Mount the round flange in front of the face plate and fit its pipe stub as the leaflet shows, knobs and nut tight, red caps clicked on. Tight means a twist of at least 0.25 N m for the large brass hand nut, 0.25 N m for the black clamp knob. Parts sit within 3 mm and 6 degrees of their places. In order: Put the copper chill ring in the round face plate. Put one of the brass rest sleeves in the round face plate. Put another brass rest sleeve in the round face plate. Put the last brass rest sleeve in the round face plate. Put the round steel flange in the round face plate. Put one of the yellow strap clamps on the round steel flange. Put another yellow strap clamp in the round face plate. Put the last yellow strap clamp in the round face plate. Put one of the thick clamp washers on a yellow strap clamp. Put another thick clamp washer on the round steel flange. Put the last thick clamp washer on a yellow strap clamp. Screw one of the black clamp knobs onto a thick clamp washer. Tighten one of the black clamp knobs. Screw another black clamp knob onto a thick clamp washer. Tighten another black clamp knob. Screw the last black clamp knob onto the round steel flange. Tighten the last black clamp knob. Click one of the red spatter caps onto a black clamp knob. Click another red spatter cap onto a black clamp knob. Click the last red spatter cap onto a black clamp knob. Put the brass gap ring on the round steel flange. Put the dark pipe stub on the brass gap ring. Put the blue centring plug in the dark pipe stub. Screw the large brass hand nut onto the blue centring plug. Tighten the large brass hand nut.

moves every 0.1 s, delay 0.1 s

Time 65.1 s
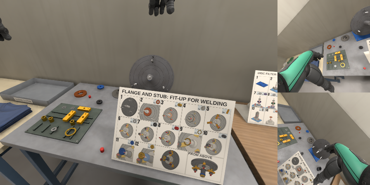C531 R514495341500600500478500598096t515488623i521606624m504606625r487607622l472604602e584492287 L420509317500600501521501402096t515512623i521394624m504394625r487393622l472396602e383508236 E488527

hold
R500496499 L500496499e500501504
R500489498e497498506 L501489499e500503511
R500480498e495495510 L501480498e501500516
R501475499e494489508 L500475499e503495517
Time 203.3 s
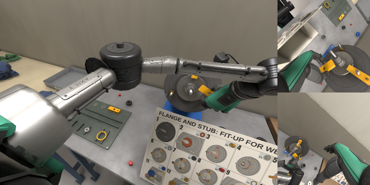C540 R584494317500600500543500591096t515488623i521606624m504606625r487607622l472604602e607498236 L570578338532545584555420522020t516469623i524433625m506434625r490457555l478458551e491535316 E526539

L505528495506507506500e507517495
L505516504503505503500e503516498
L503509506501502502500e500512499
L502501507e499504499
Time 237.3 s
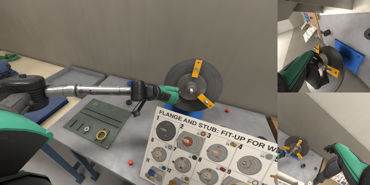C540 R584492317500600500543500591096t515488623i521606624m504606625r487607622l472604602e606497237 L539593359538539584413483547011t517471607i518436608m506455563r490457556l478458551e418555316 E526539

L502501503
L501500502
L500500501
L500500500
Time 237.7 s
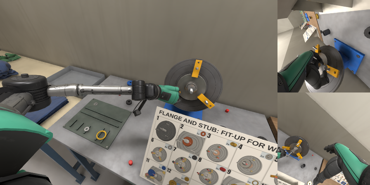C540 R584492317500600500543500591096t515488623i521606624m504606625r487607622l472604602e606497236 L539594360538539584413483547011t517471607i518436608m506455563r490457556l478458551e419555316 E526539

hold
hold
L503503506
L505506512
L506507513
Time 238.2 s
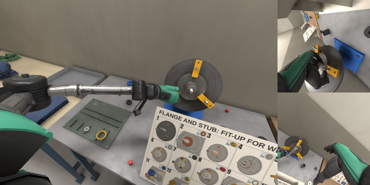C540 R584492317500600500543500591096t515488623i521606624m504606625r487607622l472604602e606497237 L540595362538539584413483547011t517471607i518436608m506455563r490457556l478458551e421556317 E526539

L505506511
L504504508
L503502506
L501502503t500495497i501507496
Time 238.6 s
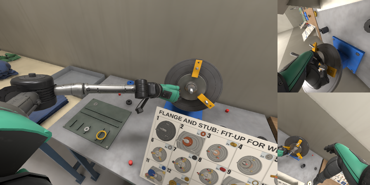C540 R584492317500600500543500591096t515488623i521606624m504606625r487607622l472604602e606497237 L542597366538539584413483547011t517471607i518436608m506455562r490457556l478458551e424556318 E526539

Li501506497
Li501507497
Lt500494497
Lt500495498i501506498
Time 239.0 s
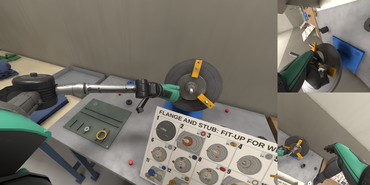C540 R584492317500600500543500591096t515488623i521606624m504606625r487607622l472604602e606497237 L542597366538539584413483547011t517472607i518436608m506455562r490457556l478458551e424556319 E526539

Lt500498499i500502499
Lt500501500i500499500
Lt500502500
Lt500503500i500498500
Lt500503500i500497500
Lt499506501i499492500m500500502r500501502l500501501
Lt499507500i498490500m500500503r500503503
